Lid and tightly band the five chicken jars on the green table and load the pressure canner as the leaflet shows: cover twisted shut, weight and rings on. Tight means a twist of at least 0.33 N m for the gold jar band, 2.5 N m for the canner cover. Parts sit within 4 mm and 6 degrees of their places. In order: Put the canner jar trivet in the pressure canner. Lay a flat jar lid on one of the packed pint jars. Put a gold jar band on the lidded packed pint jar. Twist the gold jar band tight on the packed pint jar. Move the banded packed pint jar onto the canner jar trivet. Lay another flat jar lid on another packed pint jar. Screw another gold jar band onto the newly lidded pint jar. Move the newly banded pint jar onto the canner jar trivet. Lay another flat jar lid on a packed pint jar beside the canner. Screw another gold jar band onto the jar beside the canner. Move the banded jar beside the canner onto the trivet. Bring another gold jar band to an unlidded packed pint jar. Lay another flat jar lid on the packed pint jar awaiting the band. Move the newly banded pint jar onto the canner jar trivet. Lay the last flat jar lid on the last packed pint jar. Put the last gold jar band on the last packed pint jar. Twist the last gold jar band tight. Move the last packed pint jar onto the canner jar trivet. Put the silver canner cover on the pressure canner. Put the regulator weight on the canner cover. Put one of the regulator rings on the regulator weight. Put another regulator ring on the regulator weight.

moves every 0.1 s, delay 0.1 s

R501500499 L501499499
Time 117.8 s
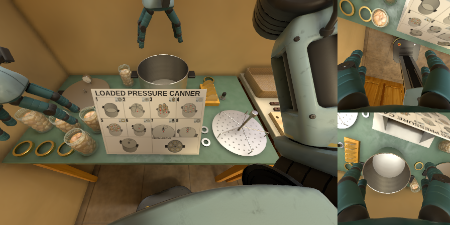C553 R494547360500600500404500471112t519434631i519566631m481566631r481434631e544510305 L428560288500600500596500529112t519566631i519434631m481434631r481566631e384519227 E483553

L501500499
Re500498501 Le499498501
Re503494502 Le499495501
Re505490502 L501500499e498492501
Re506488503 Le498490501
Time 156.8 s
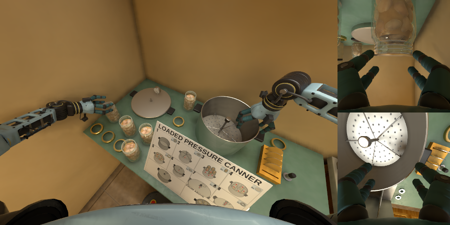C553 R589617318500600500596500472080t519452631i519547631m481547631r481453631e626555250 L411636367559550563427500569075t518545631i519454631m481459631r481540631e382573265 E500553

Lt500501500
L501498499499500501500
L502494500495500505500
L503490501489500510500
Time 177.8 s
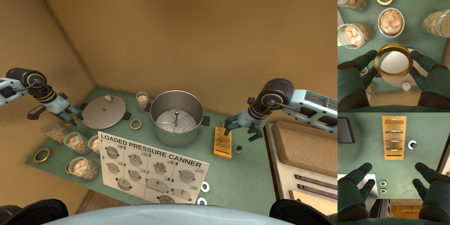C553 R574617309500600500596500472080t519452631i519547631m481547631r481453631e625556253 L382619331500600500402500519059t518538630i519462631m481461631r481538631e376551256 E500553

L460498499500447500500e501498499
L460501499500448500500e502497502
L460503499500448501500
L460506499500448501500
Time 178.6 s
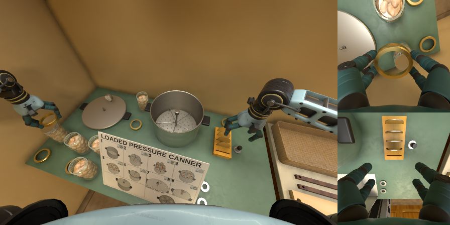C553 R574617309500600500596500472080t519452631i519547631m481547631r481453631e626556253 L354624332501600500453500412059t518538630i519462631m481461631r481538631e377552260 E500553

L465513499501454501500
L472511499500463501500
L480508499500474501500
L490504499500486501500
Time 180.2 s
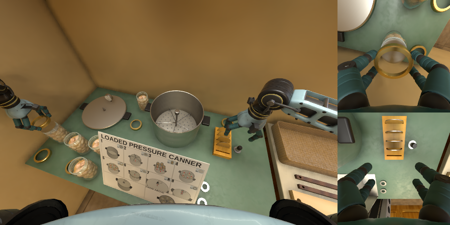C553 R574617309500600500596500472080t519452631i519547631m481547631r481453631e626556253 L344628332500600500496500400059t519538631i519462631m481461631r481538631e380554266 E500553

Li501529494m501528494r501474495
Li501529493m501529493r501473494
L501501498i501529493m501529493r501473494
L502506498t499481497i501529493m501529493r501473494
L503513498i501529493m501529493r501473494
L503520499i501529493m501529493r501473494
L502522499t500481497i501529493m501529493r501473494
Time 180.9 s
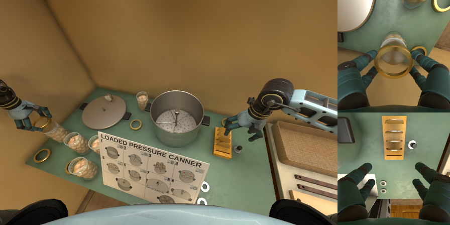C553 R574617309500600500596500472080t519452631i519547631m481547631r481453631e626556253 L345632332500600500496500400059t518538631i519462631m481461631r481538631e380556267 E500553

L501520499i501529493m501529493r501473494
L501515499500500500500i501529493m501529493r501473494
L501510499i501529493m501529494r501473495
L501506498i501529493m501528494r501473495
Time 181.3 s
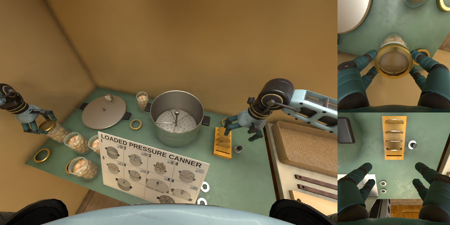C553 R574617309500600500596500472080t519452631i519547631m481547631r481453631e626556253 L345638331500600500496500400059t519538631i519462631m481461631r481538631e381558269 E500553

Lt499482497i501529493m501528494r501474495
Li501529494m501528494r501474495
L501501499i501529494m501528494r502474495
Li502529494m502528494r502474495
Li502529494m502528494r502474495
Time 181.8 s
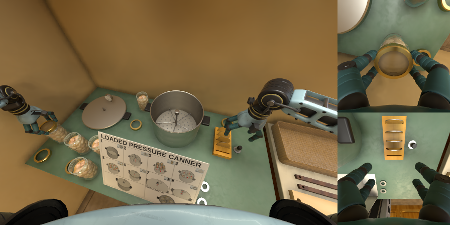C553 R574617309500600500596500472080t519452631i519547631m481547631r481453631e625556253 L344639332500600500496500400059t519538631i519462631m481461631r481538631e381559269 E500553

L501501499500502500500i502529494m502528494r502474495
L501502499500511500500i502529494m502528494r502474495
L501502498500524500500i502529494m502528494r502474495
L501503498500542500500i502529494m502528494r502474495
L501503498500556500500i502529494m502528494r502474495e501498501
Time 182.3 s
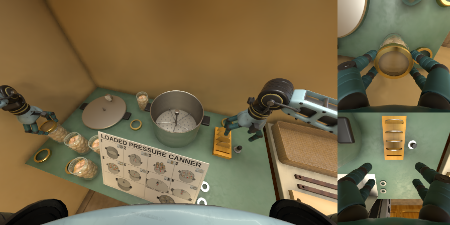C553 R574617309500600500596500472080t519452631i519547631m481547631r481453631e625556253 L344639332500600500480500402059t519538631i519462631m481461631r481538631e381559269 E500553

L501503498500565500500i502529494m502528494r502474495
L501503498499568500500i502528494m502528494r502474495
L501503498499569500500i502528494m502528494r502474495
L500503498499569500500i502528494m502528494r502474495
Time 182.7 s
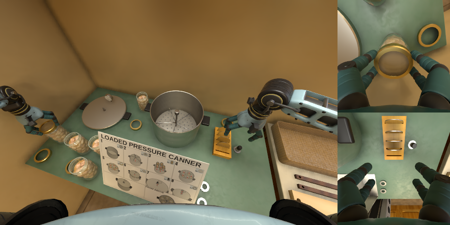C553 R574617309500600500596500472080t519452631i519547631m481547631r481453631e625556253 L344639332500600500413500451059t519538631i519462631m481461631r481538631e381559269 E500553

L500503497500570500500i502528494m502528494r502474495
L500503497500570500500i502529494m502528494r502474495
L500503498500569500500i502528494m502528494r502474495
L500503498500569500500i502528494m502528494r502474495
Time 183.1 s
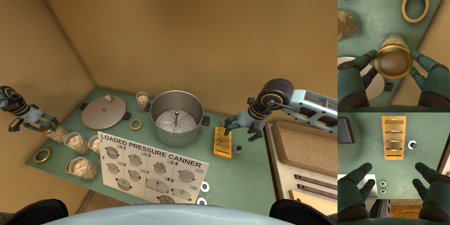C553 R574617309500600500596500472080t519452631i519547631m481547631r481453631e625556253 L344640331500600500405500531059t519538631i519462631m481461631r481538631e381560269 E500553

L500503498500569500500i502528494m502528494r502474495
L500503498500568501500i502529494m502528494r502474495
L500502498500558501500i502529494m502528494r502474495
L500502498500545501500t500486499i501522496m501521497r501480497
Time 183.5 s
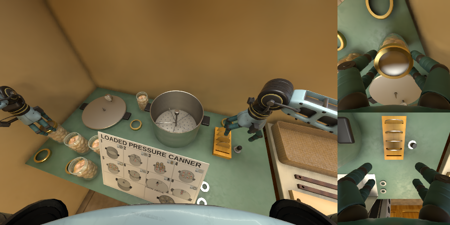C553 R574617309500600500596500472080t519452631i519547631m481547631r481453631e625556253 L344640331500600501447500585059t519538631i519462631m481461631r481538631e381560269 E500553

L500501498500528500500t500495500i501507500m501507500r501493500
Lt500501500i500499500m500499500r500501500
Lt500503500i500497500m500497500r500503500
Lt500504500i500495500m500495500r500504500
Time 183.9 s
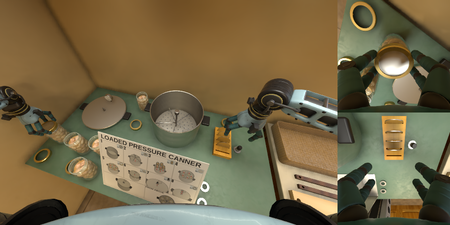C553 R574617309500600500596500472080t519452631i519547631m481547631r481453631e625556253 L344640331500600500477500597064t519540631i519461631m481460631r481541631e381560268 E500553

Lt499506500i500493500m500493500r500506500
Lm500495500r500505500
Lt500503500i500497500m500498500r500503500
Lr500501500
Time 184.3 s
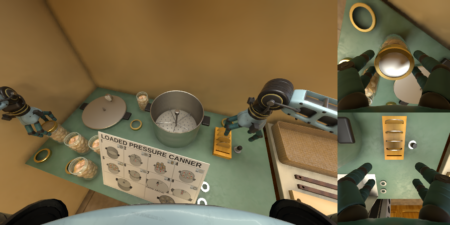C553 R574617309500600500596500472080t519452631i519547631m481547631r481453631e626556253 L344640331500600500477500597075t518546631i519455631m481454631r481546631e381560268 E500553

Lr500499500
Lt500499500
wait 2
L501498499500489500500
L501497499500475500500
L501497500500457500500
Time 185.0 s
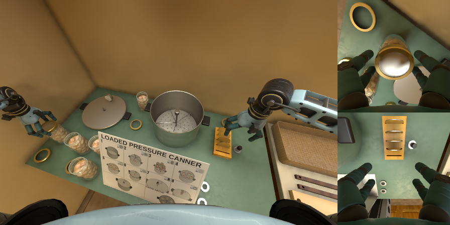C553 R574617309500600500596500472080t519452631i519547631m481547631r481453631e626556253 L344640331500600500471500596074t519545631i519455631m481454631r481546631e381560268 E500553

L501498499500444500500
L501499499500436500500e501497505
L501499499500433500500
L501498499500432500500
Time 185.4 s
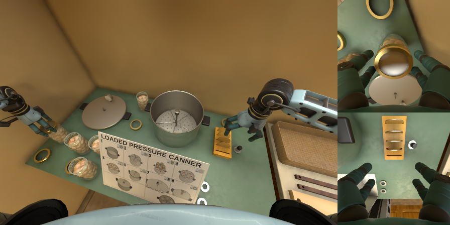C553 R574617309500600500596500472080t519452631i519547631m481547631r481453631e626556253 L344640331500600500413500549074t519545631i519455631m481454631r481546631e381559269 E500553

L501498499500432500500
L501499499500431500500
L501499499500431500500
L501499499500431500500
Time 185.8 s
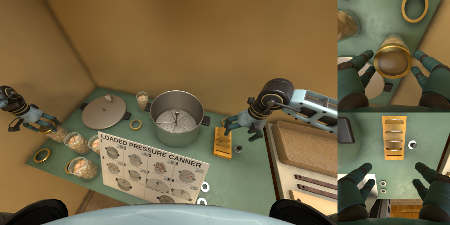C553 R574617309500600500596500472080t519452631i519547631m481547631r481453631e626556253 L344639331500600500405500469074t519545631i519455631m481454631r481546631e381559269 E500553

L501499499500432500500
L501499499500432500500
L501499499500434500500t500499500i500501500m500501500r500499500
L501499498501443500500t500495500i500506500m500507500r500493500
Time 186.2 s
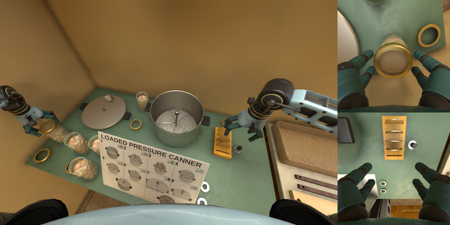C553 R574617309500600500596500472080t519452631i519547631m481547631r481453631e626556253 L344639331500600500457500410074t519545631i519455631m481454631r481546631e382559269 E500553

L501499498501456500500t500495500i500504500m500505500r500496500
L500499498501473500500t500497500i500502500m500502500r500498500
L500499499500487500500t500490500i500514499m500514499r500486499
Lt500481497i500529495m500529495r500472495
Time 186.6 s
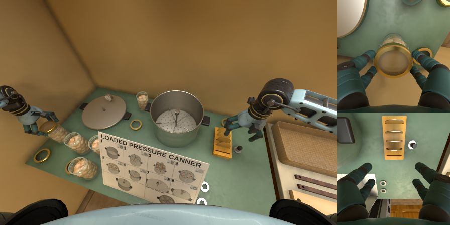C553 R574617309500600500596500472080t519452631i519547631m481547631r481453631e626556253 L344639331500600500495500400067t519541631i519458631m481458631r481541631e381559269 E500553

Lt500473494i500540489m500540489r500461489
Li500539489
L501499499500502500500r500464490
L501501499500511500500t499476495i500539489r500465490
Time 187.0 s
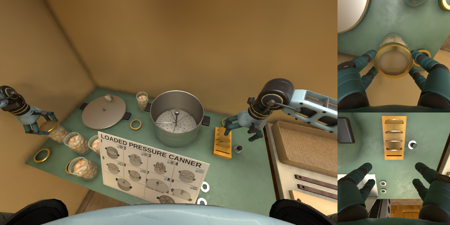C553 R574617309500600500596500472080t519452631i519547631m481547631r481453631e626556253 L344639331500600500497500400060t519537630i519461631m481461631r481537631e382559269 E500553

L501502499500524500500
L501503499500542500500e502500504
L501503499500556500500
L501503499499565500500
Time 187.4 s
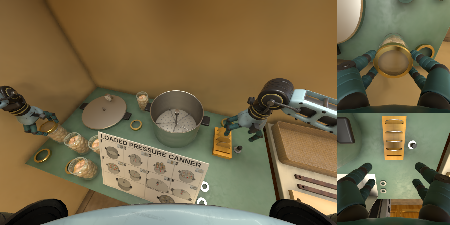C553 R574617309500600500596500472080t519452631i519547631m481547631r481453631e625556253 L344640332500600501465500406060t519537630i519461631m481461631r481537631e381559270 E500553

L501503498499568500500
L501503498499569500500
L501503498500569500500
L501503498500570500500
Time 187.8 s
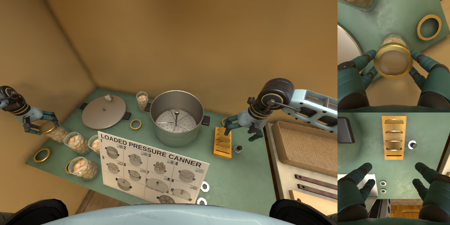C553 R574617309500600500596500472080t519452631i519547631m481547631r481453631e625556253 L344640332500600500405500470060t519537630i519461631m481461631r481537631e382559269 E500553

L501503498500570500500
L500503498499570500500
L500503498499569501500
L500503497500569501500
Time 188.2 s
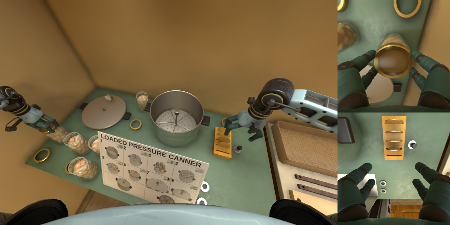C553 R574617309500600500596500472080t519452631i519547631m481547631r481453631e625556253 L344640332501600500409500541060t519537630i519461631m481461631r481537631e382560270 E500553

L500503497500567500500
L499502497500558500500
L499502498500545501500t499482497i500530494m500529494r500473494
L499501497500528501500t500494499i500510499m500510499r500491499
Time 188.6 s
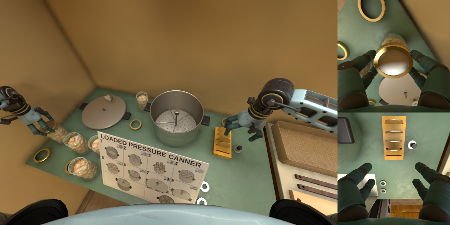C553 R574617309500600500596500472080t519452631i519547631m481547631r481453631e625556253 L344640332500600500466500594060t519538630i519461631m481461631r481537631e381561269 E500553

Lt500501500i500499500m500499500r500501500
L499501498t500503500i500497500m500497500r500503500
Lt500504500i500495500m500495500r500504500
Lt500507500i500493500m500493500r500507500
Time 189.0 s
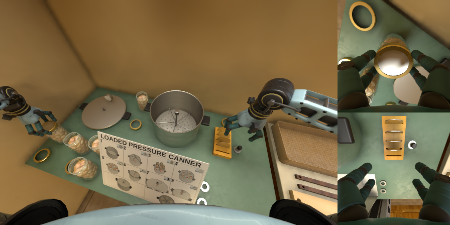C553 R574616309500600500596500472080t519452631i519547631m481547631r481453631e625556253 L344640331500600500477500597067t519541630i519458631m481458631r481541631e381561269 E500553

Lt499505501i500496500r500507500
Lm500498500r500505500
Lr500501500
Lt500499500
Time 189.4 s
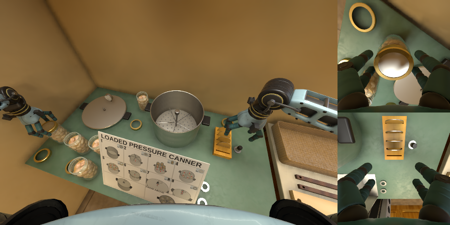C553 R574616309500600500596500472080t519452631i519547631m481547631r481453631e626556253 L344640331500600500477500597075t519545631i519454631m481454631r481546631e382561269 E500553

hold
Lr500499500
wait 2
L501498498500489500500e501496502
L501497498500475500500
L501497499500457500500
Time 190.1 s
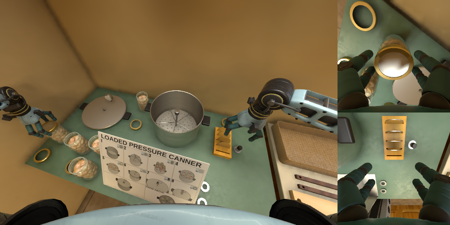C553 R574617309500600500596500472080t519452631i519547631m481547631r481453631e626556253 L344640331500600500461500592075t519545631i519454631m481454631r481546631e381560269 E500553

L501498499500444500500
L501499499500436500500
L501499499500433500500
L501499499500432500500
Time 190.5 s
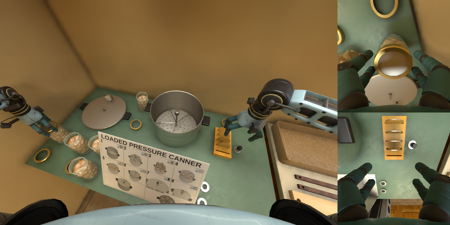C553 R574617309500600500596500472080t519452631i519547631m481547631r481453631e626556253 L344640331500600500413500549075t519545631i519454631m481454631r481546631e382560269 E500553

L501499499500431500500
L501499499500431500500
L501499499500431500500
L501499498500432500500
